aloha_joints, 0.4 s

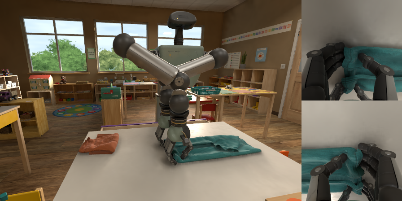R joints 101 26 -126 92 -57 9 -115, 553 -168 797, 0 3 -100, 1 -100 -3, 24, tips 0 -19 141, 23 23 145, 0 23 145, -23 23 145. L joints 91 -22 -112 70 -72 8 93, 428 -175 798, 0 4 -100, 0 100 4, 31, tips 0 23 142, 23 -25 145, 0 -25 145, -23 -25 146. Torso joints 691. Base. Camera 1063 -377 1167, -96 17 -23, 18 98 0
[1.592, -0.383, -1.947, 1.221, -1.257, 0.145, 1.622, 0.24, 0.000, 0.023, 0.142, 0.023, -0.025, 0.145, 0.000, -0.025, 0.145, -0.023, -0.025, 0.146, 1.763, 0.457, -2.202, 1.613, -0.992, 0.158, -2.002, 0.19, 0.000, -0.019, 0.141, 0.023, 0.023, 0.145, 0.000, 0.023, 0.145, -0.023, 0.023, 0.145, 0.691, 0.000, 0.000, 0.000]

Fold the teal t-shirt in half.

[1.590, -0.365, -1.946, 1.245, -1.255, 0.134, 1.628, 0.08, 0.000, 0.011, 0.141, 0.023, -0.015, 0.144, 0.000, -0.015, 0.144, -0.023, -0.015, 0.144, 1.756, 0.444, -2.199, 1.606, -0.994, 0.155, -1.993, 0.05, 0.000, -0.009, 0.140, 0.023, 0.014, 0.144, 0.000, 0.014, 0.144, -0.023, 0.015, 0.144, 0.691, 0.000, 0.000, 0.000]
